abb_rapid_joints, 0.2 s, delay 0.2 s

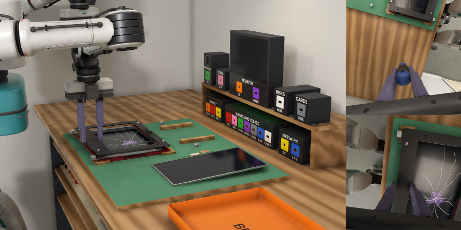R joints 94 11 -104 115 -92 76 8, 309 6 44, 0 0 -100, 100 9 0, 38. L joints 100 79 -75 121 -75 110 -17, 340 357 224, 0 0 -100, -88 -47 0, 31. Torso joints 333. Base. Camera 112 -1463 489, 28 93 -25, 96 -29 -2
T_ROB_R: MoveAbsJ [93.9,11.1,-103.9,114.7,-91.8,76.4,8.0], vmax, fine, tool0;
T_ROB_R: g_MoveTo 37.8;
T_ROB_L: MoveAbsJ [99.7,78.6,-75.1,120.7,-75.1,109.9,-16.7], vmax, fine, tool0;
T_ROB_L: g_MoveTo 31.0;
Set_torso [333.3];
Set_base [0.0,0.0,0.0];

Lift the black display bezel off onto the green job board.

T_ROB_R: MoveAbsJ [95.2,11.8,-102.0,111.5,-88.8,78.0,3.6], vmax, fine, tool0;
T_ROB_R: g_MoveTo 27.8;
T_ROB_L: g_MoveTo 0.4;
Set_base [0.1,0.0,0.0];
